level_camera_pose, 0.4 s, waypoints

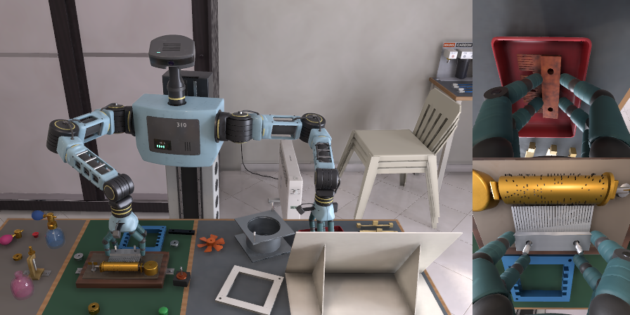R -340 878 1116, 1 100 0, -100 1 0, 91, tips 18 -52 131, 19 56 130, -19 39 132, -19 -38 131. L 288 910 1230, 0 100 0, -19 0 98, 19, tips 19 17 131, 19 -19 131, -19 -19 131, -19 17 131. Base. Camera 1733, 0 45 89, 100 0 0
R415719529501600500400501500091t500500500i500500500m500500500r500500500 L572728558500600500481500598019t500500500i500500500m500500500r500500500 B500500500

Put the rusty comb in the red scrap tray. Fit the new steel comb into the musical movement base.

R415716529501600500400501500105t500490500i500509500m500513500r500486500 L572725557500600500481500598031t500506500i500494500m500494500r500506500
